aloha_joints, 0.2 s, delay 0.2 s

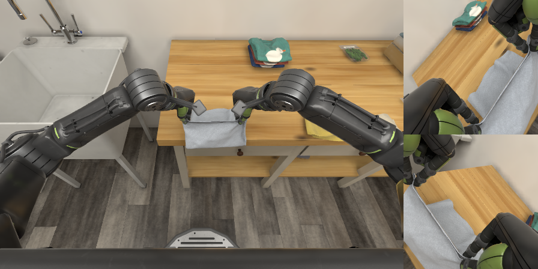R joints 53 43 -57 122 45 -79 42, 460 -109 976, -1 1 -100, 91 40 -1, 0, tips 14 38 125, 17 51 125, 6 45 63, -10 43 56, -22 42 51. L joints 53 30 -58 118 38 -87 46, 461 50 976, -1 -3 -100, -92 40 0, 0, tips 14 -38 125, 17 -51 125, 7 -45 62, -10 -43 56, -22 -42 51. Torso joints 470. Base. Head 0 56. Camera 101 7 1426, 55 0 -83, 0 -100 0
[0.924, 0.522, -1.014, 2.063, 0.667, -1.516, 0.803, 0.00, 0.014, -0.038, 0.125, 0.017, -0.051, 0.125, 0.007, -0.045, 0.062, -0.010, -0.043, 0.056, -0.022, -0.042, 0.051, 0.918, 0.758, -0.990, 2.125, 0.794, -1.386, 0.735, 0.00, 0.014, 0.038, 0.125, 0.017, 0.051, 0.125, 0.006, 0.045, 0.063, -0.010, 0.043, 0.056, -0.022, 0.042, 0.051, 0.470, 0.000, 0.000, 0.000, -0.001, 0.977]

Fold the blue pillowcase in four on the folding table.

[0.982, 0.443, -1.004, 1.831, 0.783, -1.494, 0.695, 0.00, 0.017, -0.058, 0.117, 0.020, -0.032, 0.118, 0.007, -0.045, 0.063, -0.010, -0.043, 0.056, -0.021, -0.041, 0.051, 0.971, 0.698, -0.987, 1.917, 0.916, -1.389, 0.619, 0.00, 0.017, 0.061, 0.117, 0.021, 0.030, 0.116, 0.006, 0.045, 0.063, -0.010, 0.042, 0.056, -0.021, 0.042, 0.051, 0.470, 0.000, 0.000, 0.000, 0.000, 0.977]
